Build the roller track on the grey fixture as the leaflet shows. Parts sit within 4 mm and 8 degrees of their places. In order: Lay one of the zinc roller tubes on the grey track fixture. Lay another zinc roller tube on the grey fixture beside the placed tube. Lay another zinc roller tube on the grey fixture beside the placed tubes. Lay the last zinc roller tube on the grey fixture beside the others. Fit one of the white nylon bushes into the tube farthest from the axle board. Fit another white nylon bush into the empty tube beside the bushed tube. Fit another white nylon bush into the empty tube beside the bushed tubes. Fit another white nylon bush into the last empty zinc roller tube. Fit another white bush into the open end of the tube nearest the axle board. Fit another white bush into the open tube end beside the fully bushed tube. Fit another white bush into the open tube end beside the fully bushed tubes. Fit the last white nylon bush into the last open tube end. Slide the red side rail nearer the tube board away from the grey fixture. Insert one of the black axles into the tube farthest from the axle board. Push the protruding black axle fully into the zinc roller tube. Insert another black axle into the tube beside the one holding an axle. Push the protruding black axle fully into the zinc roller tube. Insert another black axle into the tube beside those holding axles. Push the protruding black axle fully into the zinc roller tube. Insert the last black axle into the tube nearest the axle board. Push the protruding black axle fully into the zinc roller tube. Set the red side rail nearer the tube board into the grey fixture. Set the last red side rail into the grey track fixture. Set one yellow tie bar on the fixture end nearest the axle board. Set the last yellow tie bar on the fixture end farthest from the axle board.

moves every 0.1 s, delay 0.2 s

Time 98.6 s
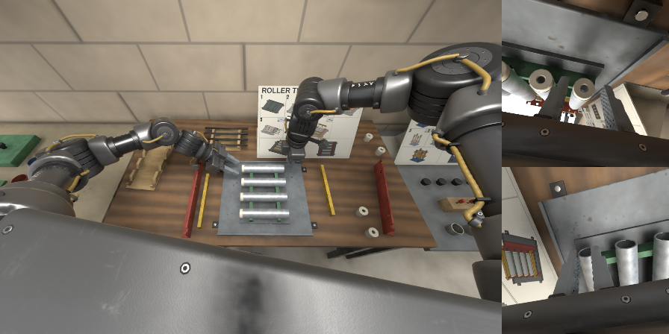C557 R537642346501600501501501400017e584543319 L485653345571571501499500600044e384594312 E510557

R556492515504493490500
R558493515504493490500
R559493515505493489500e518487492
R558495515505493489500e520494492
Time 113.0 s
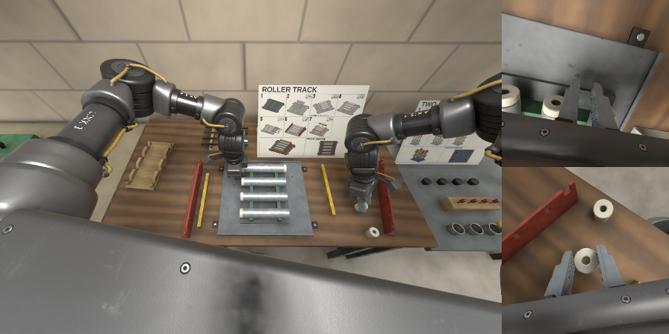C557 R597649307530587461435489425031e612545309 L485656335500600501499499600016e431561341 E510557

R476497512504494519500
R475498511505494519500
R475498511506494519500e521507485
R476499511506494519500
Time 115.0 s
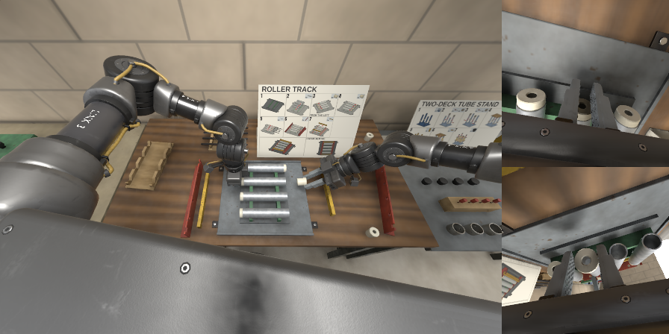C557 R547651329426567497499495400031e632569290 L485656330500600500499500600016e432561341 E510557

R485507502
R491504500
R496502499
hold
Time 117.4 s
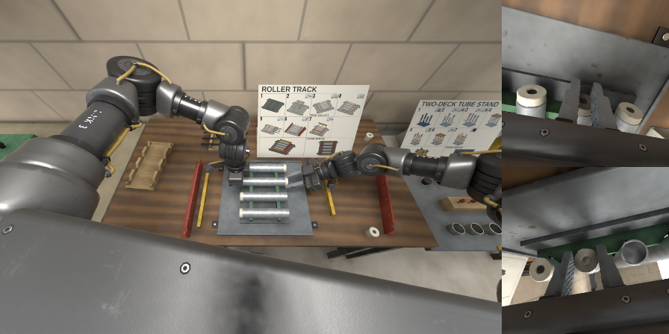C557 R533654330421561500500500400033e627576293 L486656330500600500499500600016e433561341 E510557

R502499500
R509495500
R517491499499500499504
R522493493496501494500 L500500500
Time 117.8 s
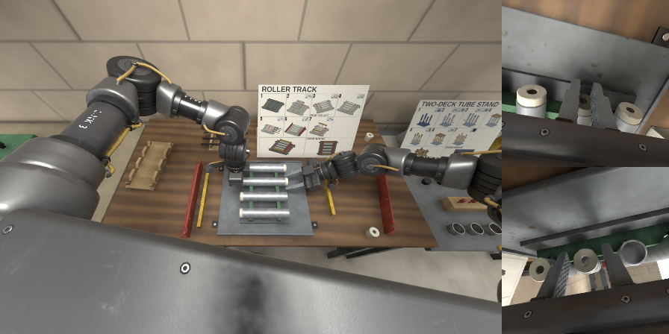C557 R534654330421561500500500400044e628576292 L486656330500600500499500600016e433561341 E510557

R524497487492503489500e509478498
R525499483490504486500
R526500482489504484500
R526500481489504484500
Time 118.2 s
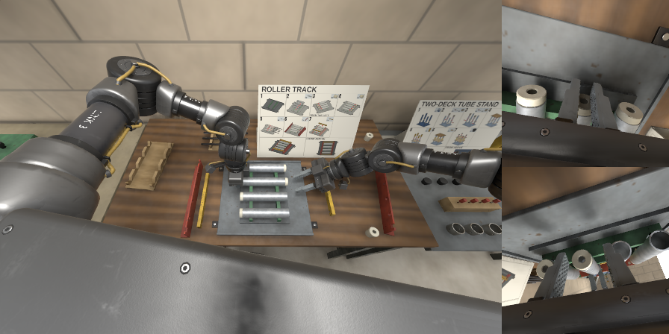C557 R544652326429571497496491400048e632568291 L486656330500600500499500600016e433561341 E510557

R527500481489504483500
R527499481489504483500
R526499481490505483500
R527499481490505483500e497480505
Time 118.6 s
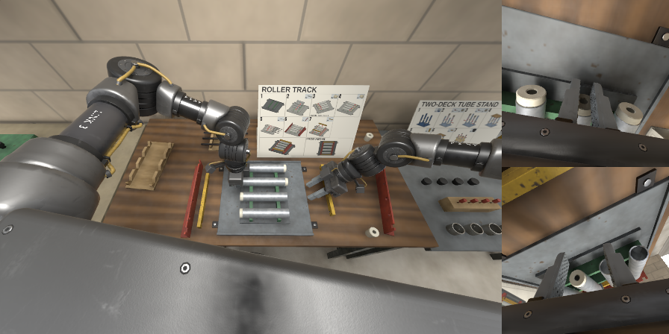C557 R555652318447584489486479403048e633561291 L486656330500600500499500600016e433561341 E510557

R527499480491505483500
R527498481491506482500
R527498481492506482500
R527498481492506482500
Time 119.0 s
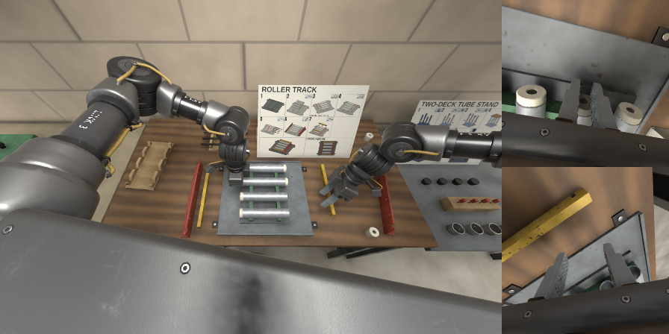C557 R567651310468593481472472408048e632554293 L486656330500600500499500600016e433561341 E510557

R527498481492505482500
R528497481493506482500
R527497481493506482500e489490510
R527497481494506482500e487491510
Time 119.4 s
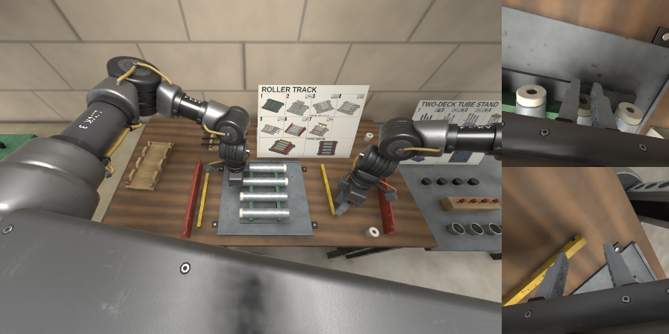C557 R578650303490596474457472414048e629550296 L486656330500600500499500600016e433561341 E510557

R527497482494505481500
R527496481495505481500
R527496481495506481500
R527496481496506481500
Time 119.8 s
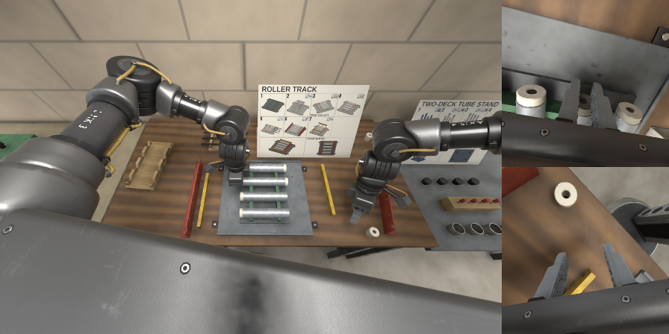C557 R590649295513593466443479420048e625547300 L486656330500600500499500600016e433561341 E510557

R527496481496505481500e482497513
R526496481496505482500e480494514
R524497483497505483500e483498512
R518503487498503487500
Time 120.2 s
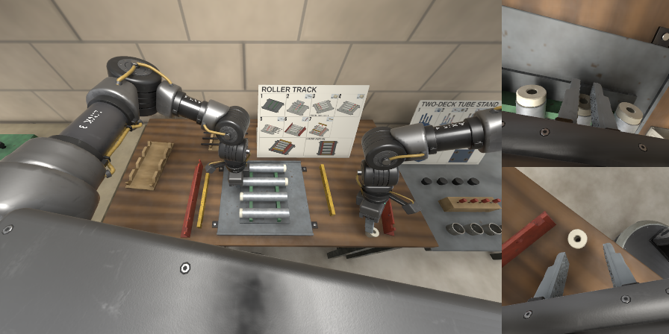C557 R601648287534585460433492426048e618546304 L486657330500600500499500600016e433561341 E510557

R512509492499502491500
R506508496
hold
hold
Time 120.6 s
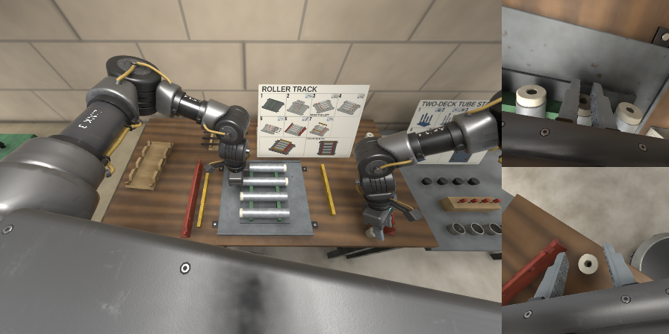C557 R607649284544579457430500429048e615549307 L486656330500600500499500600015e433561341 E510557

hold
hold
hold
R499509502
R498518504
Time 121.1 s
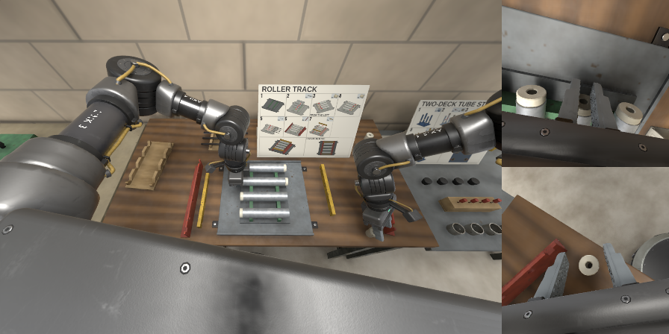C557 R607649284544579457430500429048e615549307 L486656330500600500499500600016e433561341 E510557

R499521503
R499519501
R500512500
hold
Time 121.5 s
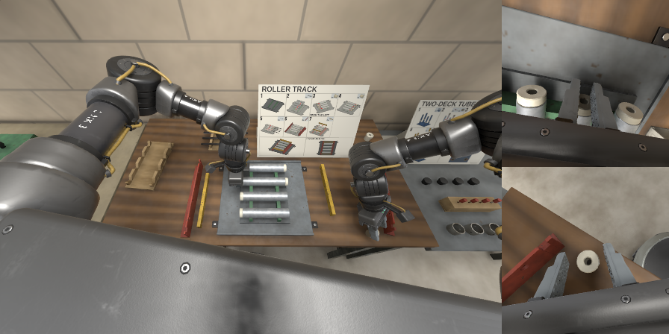C557 R606656285544579457430500429048e613555308 L486656330500600500499500600016e433561341 E510557

hold
R500499500500500500460
R500500500500500500460
R500500500500500500460
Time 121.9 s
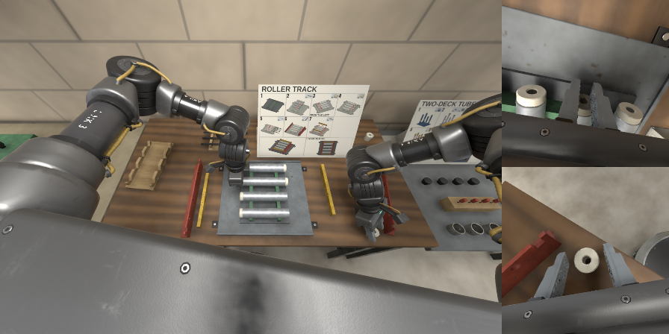C557 R606658285544579457430500429048e613556308 L486656330500600500499500600016e433561341 E510557

R500500500500500500468
R499498500 L499500499
R497486501500499502500 L496500492
R493475503501498505500 L494500484
